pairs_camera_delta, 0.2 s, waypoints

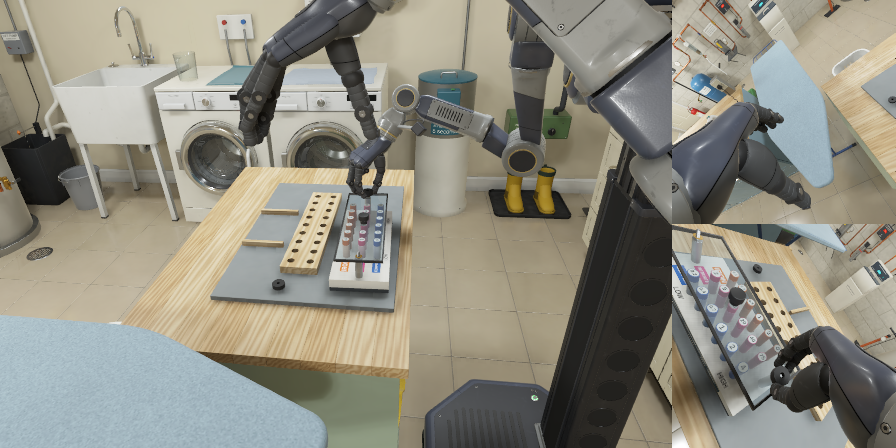R 81 -84 1161, 4 87 50, -91 24 -34, 20, tips 15 29 124, 24 64 125, 6 64 125, -10 42 56, -22 42 51. L -23 -100 480, 5 86 51, 99 3 -15, 96, tips 15 12 123, 21 -106 124, 4 -106 125, -13 -107 122, -28 -104 102. Base. Camera 627, -5 -86 -50

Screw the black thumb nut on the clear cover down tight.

R: position x=-2 y=-1 z=+0 rotation rx=+1.0 ry=+5.1 rz=+3.0 grip=-15 thumb thumb_x=+4 thumb_y=+21 thumb_z=-7 index index_x=-2 index_y=-10 index_z=-3 middle middle_x=+0 middle_y=-9 middle_z=-4 ring ring_x=-1 ring_y=+1 ring_z=-1 little little_x=+1 little_y=-1 little_z=+1 | L: position x=+0 y=+0 z=+0 rotation rx=+0.0 ry=+0.0 rz=+0.0 | base forward=+0 left=+0 turn_left=+0.0
